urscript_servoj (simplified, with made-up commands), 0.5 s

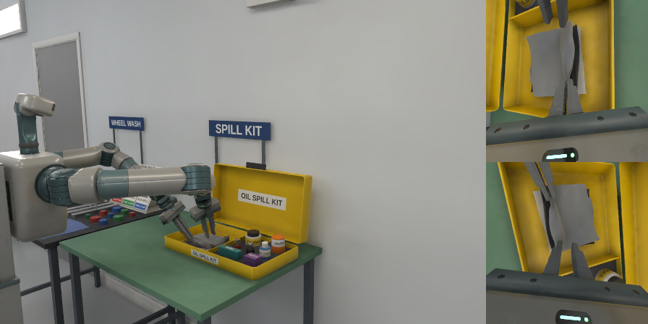R joints 96 50 -112 102 -101 51 -19, 691 -271 88, 35 20 -91, 91 -28 29, 21. L joints 95 5 -120 89 65 -37 17, 681 -136 47, 37 -39 -84, -93 -16 -34, 4. Torso joints 734. Base. Camera -503 -1559 697, 73 66 -16, 67 -74 -1
right: servoj([1.6770, 0.8768, -1.9506, 1.7822, -1.7689, 0.8826, -0.3242])
right: rq_move(212)
left: servoj([1.6595, 0.0908, -2.0995, 1.5515, 1.1392, -0.6415, 0.2971])
left: rq_move(246)
set_torso([0.734])
set_base([0.000, 0.000, 0.0000])

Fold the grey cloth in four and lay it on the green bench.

right: servoj([1.6902, 0.7063, -1.9373, 1.5495, -1.6285, 0.9942, -0.0172])
right: rq_move(206)
left: servoj([1.6604, 0.0905, -2.0992, 1.5528, 1.1387, -0.6427, 0.2985])
left: rq_move(242)
set_base([0.000, 0.000, 0.0001])
